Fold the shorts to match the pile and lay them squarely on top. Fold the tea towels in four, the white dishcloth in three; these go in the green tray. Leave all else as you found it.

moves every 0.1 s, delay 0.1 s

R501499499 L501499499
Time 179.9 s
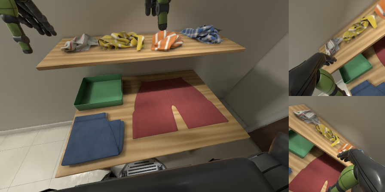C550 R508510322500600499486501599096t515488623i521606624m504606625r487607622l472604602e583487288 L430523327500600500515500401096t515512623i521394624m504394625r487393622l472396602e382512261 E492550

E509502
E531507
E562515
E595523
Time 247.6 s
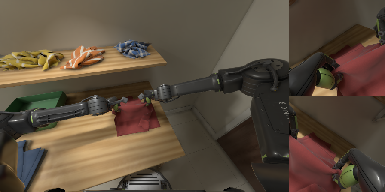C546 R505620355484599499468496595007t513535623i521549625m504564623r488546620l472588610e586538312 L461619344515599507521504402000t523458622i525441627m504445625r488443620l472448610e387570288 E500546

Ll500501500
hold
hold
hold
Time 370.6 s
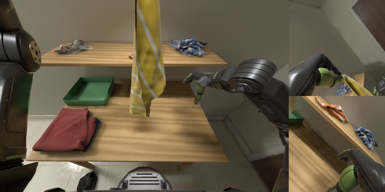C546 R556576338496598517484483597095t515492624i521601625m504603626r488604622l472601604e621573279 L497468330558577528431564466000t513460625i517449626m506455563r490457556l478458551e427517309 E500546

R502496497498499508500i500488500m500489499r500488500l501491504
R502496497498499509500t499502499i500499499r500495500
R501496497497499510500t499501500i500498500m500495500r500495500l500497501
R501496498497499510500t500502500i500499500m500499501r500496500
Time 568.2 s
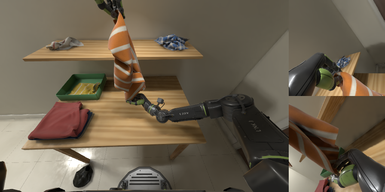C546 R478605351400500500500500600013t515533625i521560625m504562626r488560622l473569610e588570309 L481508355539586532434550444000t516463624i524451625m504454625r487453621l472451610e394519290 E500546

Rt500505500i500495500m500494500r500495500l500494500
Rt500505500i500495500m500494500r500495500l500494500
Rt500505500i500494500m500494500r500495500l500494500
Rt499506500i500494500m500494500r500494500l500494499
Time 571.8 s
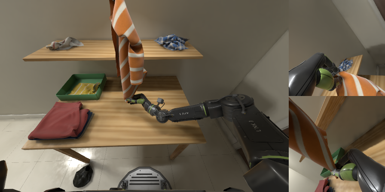C546 R478605351400500500500500600000t517543625i522552626m503547625r488547622l472549609e588570309 L481495355538587532434550444000t515465624i521452625m504453626r487453621l472451610e400513291 E500546

L501493498
L500493498
L500493498
L501493499
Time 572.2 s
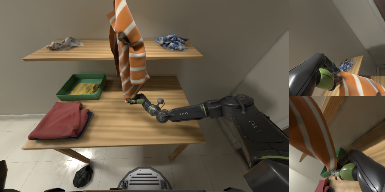C546 R478605351400500500500500600000t517543625i522552626m503547625r488547622l472549609e588570309 L481492355538587532434550444000t515465624i521452625m504453626r487453621l472451610e401511292 E500546

L501493499
L501493499
L501494498
L501494498
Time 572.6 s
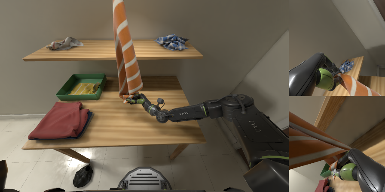C546 R479605351400500500500500600000t517543625i522552626m503547625r488547622l472549609e588570309 L481490355538587532433550444000t514465624i521452625m504454625r487453621l472451610e402510292 E500546

L501493499
L501493499e503495498
L501493498
L501493498
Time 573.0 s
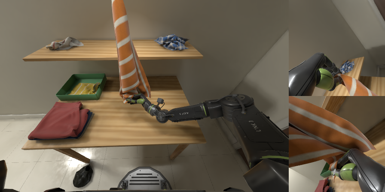C546 R478605351400500500500500600000t517543625i522552626m503547625r488547622l472549609e588570309 L481487355538587532434550444000t514465624i521452625m504454625r487453621l472451610e404508291 E500546

L501494499
L500493499
L500493499
L501493498
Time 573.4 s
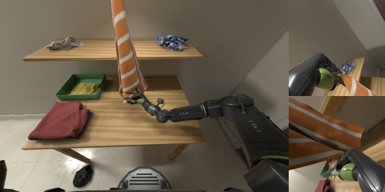C546 R478605351400500500500500600000t517543625i522552626m503547625r488547622l472549609e588570309 L481485355538587532434550444000t514465624i521452625m504454625r487453621l472451610e405507291 E500546

L501493498
L501493498
L501493498
L500493499
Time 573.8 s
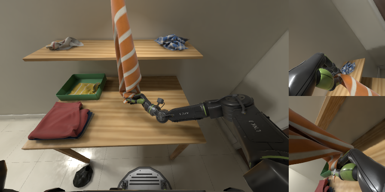C546 R478605351400500500500500600000t517543625i522552626m503547625r488547622l472549609e588570309 L481482355538587532434550444000t514465624i521452625m504454625r487453621l472451610e407506291 E500546

L500494499
L501494498
L501495498
hold
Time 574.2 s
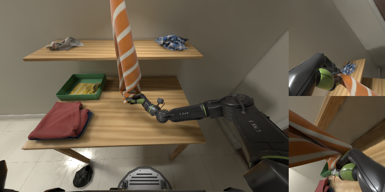C546 R478605351400500500500500600000t517543625i522552626m503547625r488547622l472549609e588570309 L481480355538587532434550444000t514465624i521452625m504454625r487453621l472451610e408504291 E500546

hold
hold
hold
hold
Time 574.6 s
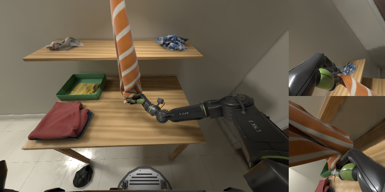C546 R478605351400500500500500600000t517543625i522552626m503547625r488547622l472549609e588570309 L481480355538587532434550444000t514465624i521452625m504454625r487453621l472451610e408504291 E500546

L502498498
hold
hold
hold
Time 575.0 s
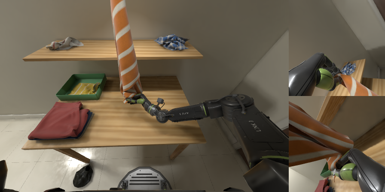C546 R478605351400500500500500600000t517543625i522552626m503547625r488547622l472549609e588570309 L481480355538587532434550444000t514465624i521452625m504454625r487453621l472451610e408504292 E500546

hold
hold
hold
hold
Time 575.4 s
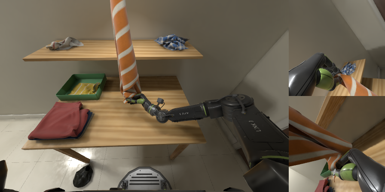C546 R478605351400500500500500600000t517543625i522552626m503547625r488547622l472549609e588570309 L481480355538587532434550444000t514465624i521452625m504454625r487453621l472451610e408504292 E500546

hold
hold
hold
hold
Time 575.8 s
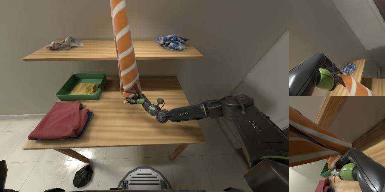C546 R478605351400500500500500600000t517543625i522552626m503547625r488547622l472549609e588570309 L481480355538587532434550444000t514465624i521452625m504454625r487453621l472451610e408504292 E500546

hold
hold
hold
hold
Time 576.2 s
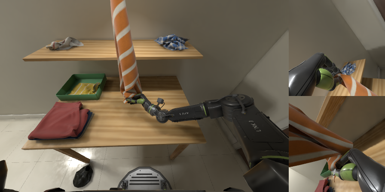C546 R478605351400500500500500600000t517543625i522552626m503547625r488547622l472549609e588570309 L481480355538587532434550444000t514465624i521452625m504454625r487453621l472451610e408504292 E500546

hold
hold
hold
hold
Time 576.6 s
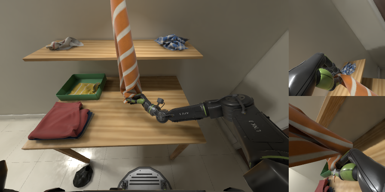C546 R478605351400500500500500600000t517543625i522552626m503547625r488547622l472549609e588570309 L481480355538587532434550444000t514465624i521452625m504454625r487453621l472451610e408504292 E500546

hold
hold
hold
hold
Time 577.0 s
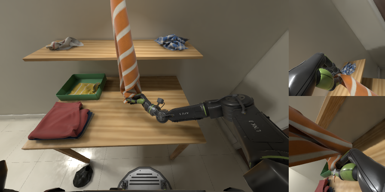C546 R478605351400500500500500600000t517543625i522552626m503547625r488547622l472549609e588570309 L481480355538587532434550444000t514465624i521452625m504454625r487453621l472451610e408504292 E500546

hold
hold
hold
hold
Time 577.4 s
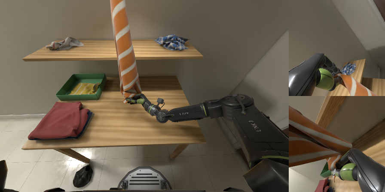C546 R478605351400500500500500600000t517543625i522552626m503547625r488547622l472549609e588570309 L481480355538587532434550444000t514465624i521452625m504454625r487453621l472451610e408504292 E500546

hold
hold
hold
hold
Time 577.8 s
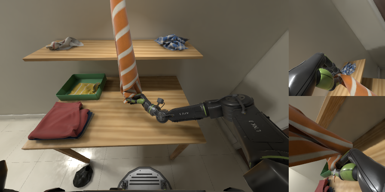C546 R478605351400500500500500600000t517543625i522552626m503547625r488547622l472549609e588570309 L481480355538587532434550444000t514465624i521452625m504454625r487453621l472451610e408504292 E500546

hold
hold
hold
hold
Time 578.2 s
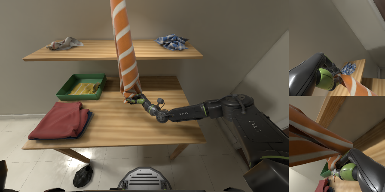C546 R478605351400500500500500600000t517543625i522552626m503547625r488547622l472549609e588570309 L481480355538587532434550444000t514465624i521452625m504454625r487453621l472451610e408504292 E500546

hold
Lt502489497i499507497m500503498
Lt502482494i499511495m501505497
Lt503480493i499512495
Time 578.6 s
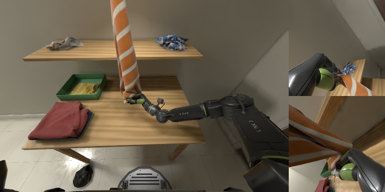C546 R478605351400500500500500600000t517543625i522552626m503547625r488547622l472549609e588570309 L481480355538587532434550444000t515465624i521453624m504454625r487453621l472451610e408504292 E500546

hold
Li496509496
hold
Rt501524490i498484493m501495497r500502500l500502501
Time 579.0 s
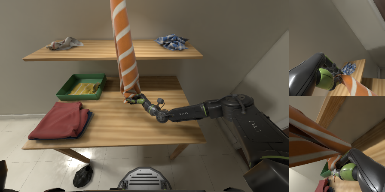C546 R478605351400500500500500600000t517543625i522552626m503547625r488547622l472549609e588570309 L481480355538587532434550444000t514464624i522454624m505454625r487453621l472451610e408504292 E500546

Rt499507497i499499499m500508501r499508500l497510502
Rt499483500i501519502m500528503r499525502l498522502
Rt500473500i502528500m500529501r499531500l500528500 Li499511495
Rt500472499i501523498m501522499
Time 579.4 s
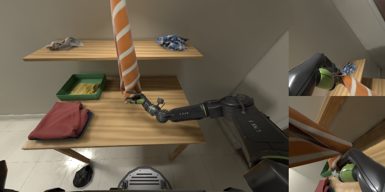C546 R478605351400500500500500600022t515531625i521568628m503569627r486568623l470569611e588570309 L481480355538587532434550444000t514464624i522454624m505454625r487453621l472451610e408504292 E500546

Rt500481499i500513498m501512498r501511498
Rt500492499r501504499l502506499 Li495508496m500505497
Rm500503500
Rl501503499 Li496509496
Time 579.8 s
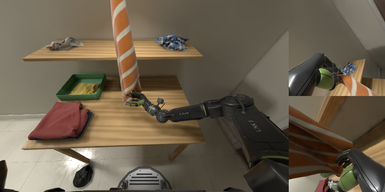C546 R478605351400500500500500600052t515514624i521580626m504581626r487580621l472582610e588570309 L481480355538587532434550444000t514463624i521452625m504454625r487453621l472451610e408504292 E500546

Li499511495
R501498499 Lt504482493i500512495
R502498499
R503499499
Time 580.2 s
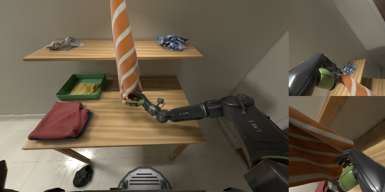C546 R479605351400500500500500600052t515513624i521580626m504581626r487580621l472583609e588570309 L481480355538587532434550444000t515463624i526454624m504454625r487453621l472451610e408504292 E500546

R504499499 Li494508496
R504499499
Li495509496
Li498511495
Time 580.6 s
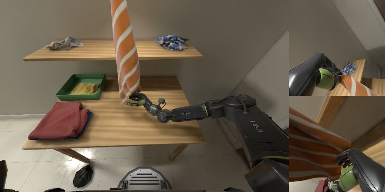C546 R480605351400500500500500600052t515513624i521580626m504581626r487580621l472583609e589570309 L481480355538587532434550444000t513462623i520452625m504454625r487453621l472451610e408504292 E500546

hold
hold
hold
R511499499
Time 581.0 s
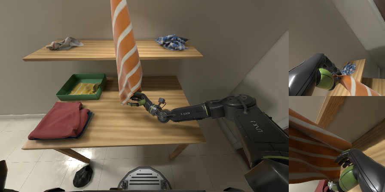C546 R480605351400500500500500600052t515513624i521580626m504581626r487580621l472583609e589570309 L481480355538587532434550444000t513462623i519452625m504454625r487453621l472451610e408504292 E500546

R521498498e516493494
R525497498
R525497499
R525497499
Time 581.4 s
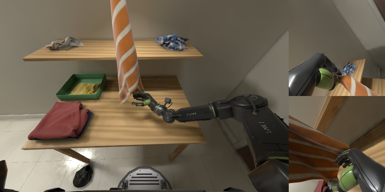C546 R490604351400500501501500600052t515513624i521580626m504581626r487580621l472583609e597567305 L481480355538587532434550444000t513462623i519452625m504454625r487453621l472451610e408504292 E500546

R525495499
R525494498
R526494498
R527490497500502499500e519488487
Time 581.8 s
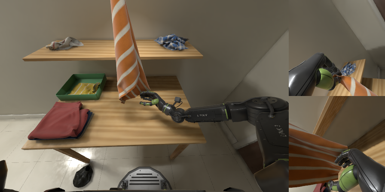C546 R501603351400500501501500600052t515513624i521580626m504581626r487580621l472583609e605565300 L481480355538587532434550444000t513462623i519452625m504454625r487453621l472451610e408504292 E500546

R528485496500504499500e520485485
R528480496501505500500
R527477496500505500500
R524474496500504499500
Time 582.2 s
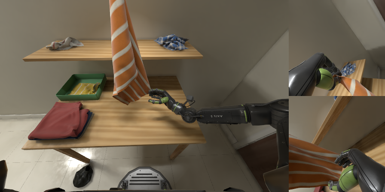C546 R514595350400501508508500600052t515513624i521580626m504581626r487580621l472583609e615559291 L481480355538587532434550444000t513462623i519452625m504454625r487453621l472451610e408504292 E500546

R521471497500504499500
R515471497500504500500
R511471498500504500500
R508472498500503499500
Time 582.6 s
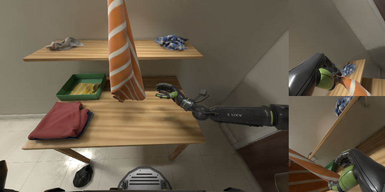C546 R521583349401502514514500599052t515513624i521580626m504581626r487580621l472583609e622552283 L481480355538587532434550444000t513462623i519452625m504454625r487453621l472451610e408504292 E500546

R505473498500502499500e506484490
R504473499501502500500e504483493
R504473499501502500500e504486492
R503474498500502499500
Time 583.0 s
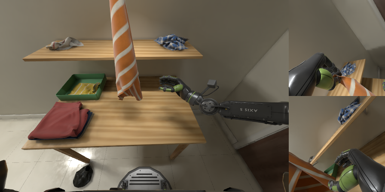C546 R524571349402503518518500598052t515513624i521580626m504581626r487580621l472583609e624545279 L481480355538587532434550444000t512462623i519452625m504454625r487453621l472451610e408504292 E500546

R502474498500502499500
R501474498500502500500
R500476499500502500500
R500485499
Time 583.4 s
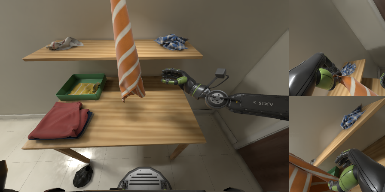C546 R525560349402503521521500598052t515513624i521580626m504581626r487580621l472583609e625539276 L481480355538587532434550444000t513462623i519452625m504454625r487453621l472451610e408504292 E500546

R499494499
hold
hold
hold
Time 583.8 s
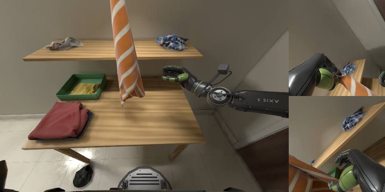C546 R524559349402503521521500598052t515513624i521580626m504581626r487580621l472583609e625538275 L481480355538587532434550444000t513462623i519452625m504454625r487453621l472451610e408504292 E500546

L499499498
hold
R499499499
hold
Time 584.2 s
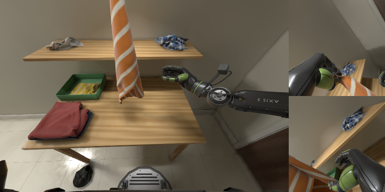C546 R524559349402503521521500598052t515513624i521580626m504581626r487580621l472583609e625538275 L481480355538587532434550444000t512462623i519452625m504454625r487453621l472451610e408504292 E500546

hold
hold
hold
hold
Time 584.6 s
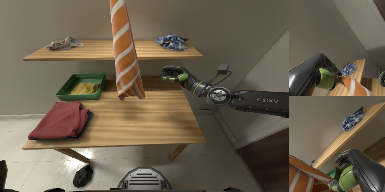C546 R524559349402503521521500598052t515513624i521580626m504581626r487580621l472583609e625538276 L481480355538587532434550444000t512462623i519452625m504454625r487453621l472451610e408504292 E500546

hold
hold
hold
hold
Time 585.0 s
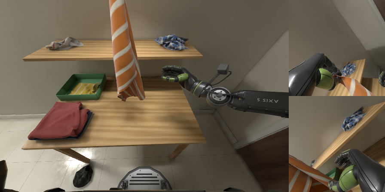C546 R524559349402503521521500598052t515513624i521580626m504581626r487580621l472583609e625538276 L481480355538587532434550444000t512462623i519452625m504454625r487453621l472451610e408504292 E500546

hold
hold
hold
hold
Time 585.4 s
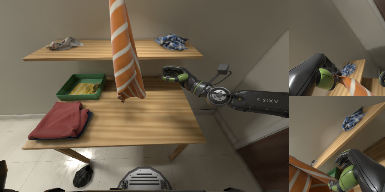C546 R524559349402503521521500598052t515513624i521580626m504581626r487580621l472583609e625538276 L481480355538587532434550444000t512462623i519452625m504454625r487453621l472451610e408504292 E500546

hold
hold
hold
hold
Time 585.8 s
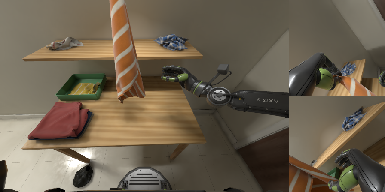C546 R524559349402503521521500598052t515513624i521580626m504581626r487580621l472583609e625538276 L481480355538587532434550444000t512462623i519452625m504454625r487453621l472451610e408504292 E500546

hold
hold
hold
hold
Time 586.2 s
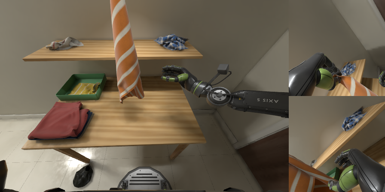C546 R524559349402503521521500598052t515513624i521580626m504581626r487580621l472583609e625538276 L481480355538587532434550444000t512462623i519452625m504454625r487453621l472451610e408504292 E500546

hold
hold
hold
hold
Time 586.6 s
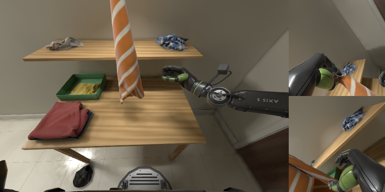C546 R524559349402503521521500598052t515513624i521580626m504581626r487580621l472583609e625538276 L481480355538587532434550444000t512462623i519452625m504454625r487453621l472451610e408504292 E500546

hold
hold
hold
hold
